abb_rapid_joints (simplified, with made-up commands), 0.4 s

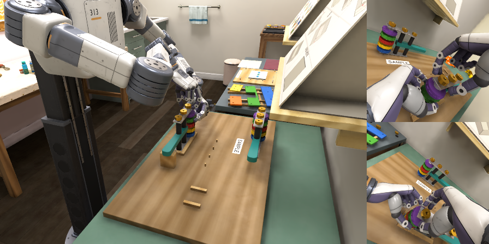R joints 69 -2 -98 113 33 -106 109, 369 117 160, 0 0 -100, 100 1 0, 36, tips 15 21 124, 24 72 125, 7 72 126, -10 41 66, -21 39 60. L joints 3 60 -46 108 148 -23 -34, 374 122 102, -23 -91 -34, -97 24 0, 32, tips 15 -14 124, 15 -77 125, 6 -45 63, -10 -43 56, -22 -42 51. Torso joints 798. Base. Camera 687 -747 567, -32 83 -46, 93 36 -1
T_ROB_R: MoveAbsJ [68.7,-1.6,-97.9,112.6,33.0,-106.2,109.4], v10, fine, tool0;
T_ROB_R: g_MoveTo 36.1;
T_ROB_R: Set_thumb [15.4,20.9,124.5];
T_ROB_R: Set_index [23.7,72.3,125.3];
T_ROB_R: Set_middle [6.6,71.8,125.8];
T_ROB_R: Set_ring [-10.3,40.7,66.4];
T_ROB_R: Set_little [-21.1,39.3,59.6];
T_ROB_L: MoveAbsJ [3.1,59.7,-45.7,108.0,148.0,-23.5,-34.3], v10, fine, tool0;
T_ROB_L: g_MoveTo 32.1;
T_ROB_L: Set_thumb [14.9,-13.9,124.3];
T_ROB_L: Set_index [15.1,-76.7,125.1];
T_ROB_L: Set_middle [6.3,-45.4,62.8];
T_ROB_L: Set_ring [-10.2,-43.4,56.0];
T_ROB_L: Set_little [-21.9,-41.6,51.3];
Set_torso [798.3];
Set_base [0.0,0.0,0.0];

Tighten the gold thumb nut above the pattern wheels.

T_ROB_R: MoveAbsJ [76.9,11.2,-102.7,118.7,35.7,-69.4,73.7], v150, fine, tool0;
T_ROB_R: g_MoveTo 24.6;
T_ROB_R: Set_thumb [15.4,31.1,122.4];
T_ROB_R: Set_index [23.7,67.1,124.4];
T_ROB_R: Set_middle [6.6,64.9,124.1];
T_ROB_R: Set_ring [-10.3,40.7,64.1];
T_ROB_R: Set_little [-21.2,39.3,58.5];
T_ROB_L: MoveAbsJ [2.9,59.5,-45.5,107.7,148.1,-23.7,-34.6], v10, fine, tool0;
T_ROB_L: g_MoveTo 17.6;
T_ROB_L: Set_thumb [14.8,-31.0,121.7];
T_ROB_L: Set_index [16.7,-61.7,122.6];
T_ROB_L: Set_middle [6.3,-45.4,62.7];
T_ROB_L: Set_ring [-10.3,-43.4,55.9];
T_ROB_L: Set_little [-21.4,-41.8,52.0];
Set_torso [799.1];
Set_base [0.0,0.1,0.0];
